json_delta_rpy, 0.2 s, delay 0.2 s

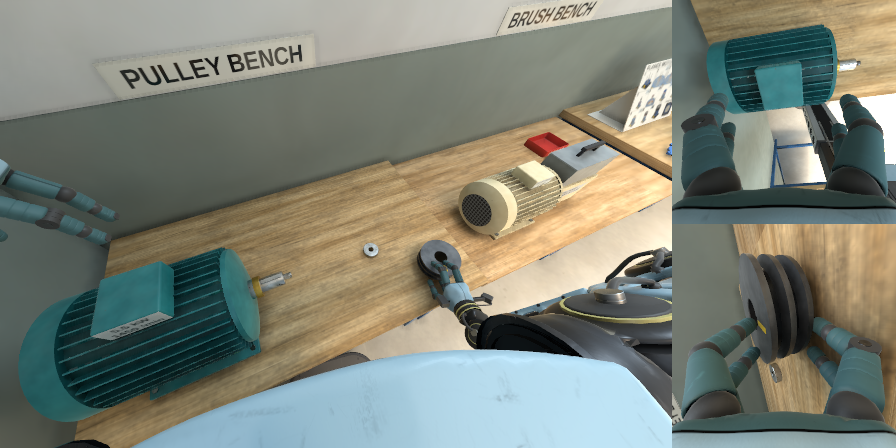R 307 -394 862, 87 -13 -47, -46 7 -88, 55, tips 19 -36 131, 19 35 131, -19 35 131, -19 -37 131. L 362 307 1279, 0 0 -100, 0 -100 0, 112, tips 19 66 131, 19 -66 131, -19 -66 131, -19 66 131. Base. Head -14 55. Camera 121 -18 1523, 56 -14 -82, -25 -97 0

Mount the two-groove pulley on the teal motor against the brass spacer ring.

{"right": {"position": {"x": 4.3, "y": -0.2, "z": -0.1}, "grip": 0.51}, "left": {"position": {"x": -0.7, "y": 0.2, "z": 0.1}}}
